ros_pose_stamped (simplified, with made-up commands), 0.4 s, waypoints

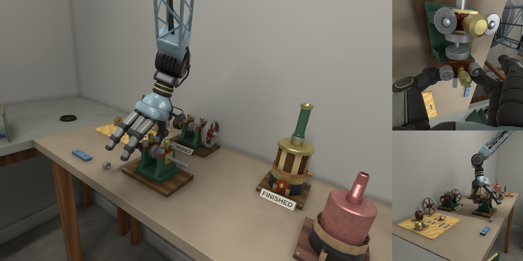R 586 -86 939, -24 19 -95, -95 16 28, 23, tips 0 -29 158, 30 94 176, 0 18 161, -30 100 175. Base. Camera 68 -464 1253, 87 35 -36, 40 -91 9
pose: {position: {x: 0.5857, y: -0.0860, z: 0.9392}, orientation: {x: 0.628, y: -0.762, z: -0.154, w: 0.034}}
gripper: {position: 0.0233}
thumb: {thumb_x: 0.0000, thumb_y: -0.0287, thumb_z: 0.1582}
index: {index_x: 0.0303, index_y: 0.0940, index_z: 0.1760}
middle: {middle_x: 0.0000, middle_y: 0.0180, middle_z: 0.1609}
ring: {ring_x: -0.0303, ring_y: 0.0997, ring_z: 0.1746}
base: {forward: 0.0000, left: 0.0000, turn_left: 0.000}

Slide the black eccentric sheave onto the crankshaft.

pose: {position: {x: 0.5849, y: -0.0907, z: 0.9391}, orientation: {x: 0.628, y: -0.762, z: -0.154, w: 0.034}}
gripper: {position: 0.0087}
thumb: {thumb_x: 0.0000, thumb_y: -0.0167, thumb_z: 0.1526}
index: {index_x: 0.0303, index_y: 0.0941, index_z: 0.1759}
middle: {middle_x: 0.0000, middle_y: -0.0004, middle_z: 0.1509}
ring: {ring_x: -0.0303, ring_y: 0.0994, ring_z: 0.1748}
base: {forward: 0.0001, left: 0.0000, turn_left: 0.000}
